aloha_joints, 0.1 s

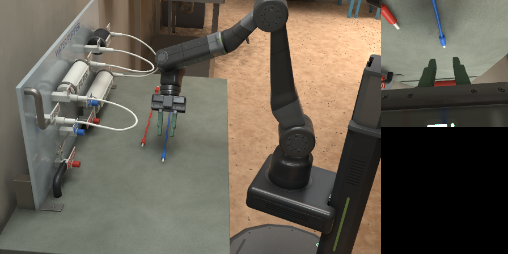R joints -19 26 88 42 74 -108, 438 226 82, -23 60 -77, -93 -36 -1, 30. Torso joints 292. Base. Camera -177 1373 890, 36 -78 -52, -90 -44 5
[-0.323, 0.446, 1.529, 0.727, 1.288, -1.878, 0.27, 0.292, 0.000, 0.000, 0.000]

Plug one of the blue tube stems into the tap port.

[-0.336, 0.473, 1.528, 0.738, 1.278, -1.909, 0.27, 0.292, 0.000, 0.000, 0.000]
